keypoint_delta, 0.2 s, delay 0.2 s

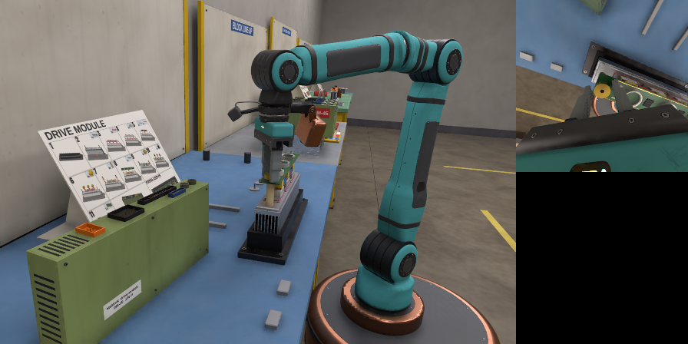R 38 243 809, 0 100 0, -35 0 94, 37. Camera 433, 1 28 96, 100 -4 0

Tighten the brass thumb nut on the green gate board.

R500500500466500515535500485
